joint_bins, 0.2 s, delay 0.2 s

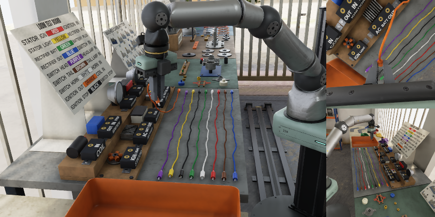R joints 2 46 -22 44 11 91 77, 680 -140 195, 0 -8 -100, -100 8 0, 10. Torso joints 424. Base. Camera 1241 560 527, -59 -71 -39, -75 65 -5

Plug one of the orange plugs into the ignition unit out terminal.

127 127 126 130 116 115 105 0 128 128 128 128
